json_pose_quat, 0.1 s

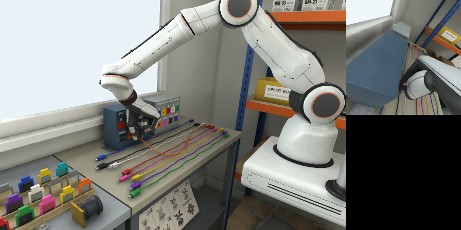R 621 171 59, 13 -1 -99, -16 -99 -1, 0, tips 21 55 176, 25 76 179, 9 62 92, -14 58 82, -30 58 74. Base. Camera 6 783 427, 56 -77 -30, -79 -60 6
{"arm": {"position": [0.621, 0.171, 0.059], "rotation": [0.002, 0.994, -0.082, 0.066], "gripper": 0.000, "thumb": [0.021, 0.055, 0.176], "index": [0.025, 0.076, 0.179], "middle": [0.009, 0.062, 0.092], "ring": [-0.014, 0.058, 0.082], "little": [-0.030, 0.058, 0.074]}, "base": [0.000, 0.000, 0.000]}

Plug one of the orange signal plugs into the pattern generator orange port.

{"arm": {"position": [0.627, 0.172, 0.061], "rotation": [0.003, 0.993, -0.095, 0.071], "thumb": [0.023, 0.079, 0.167], "index": [0.028, 0.048, 0.167], "middle": [0.009, 0.063, 0.090], "ring": [-0.015, 0.059, 0.080], "little": [-0.030, 0.058, 0.073]}}
